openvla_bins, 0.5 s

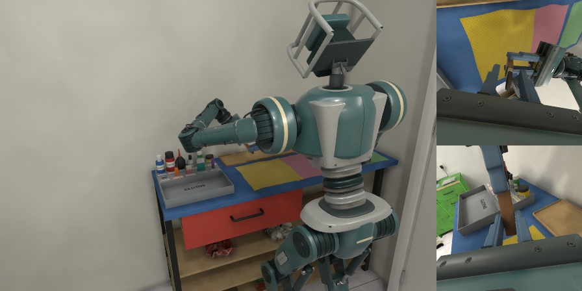R 155 14 1431, -94 29 15, 3 -37 93, 21. L 117 -24 1417, 62 73 28, 78 -57 -25, 34. Base. Camera 685, -6 -93 -37

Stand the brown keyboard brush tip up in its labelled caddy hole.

128 128 128 128 128 128 40 139 141 132 128 128 128 74 128 128 128
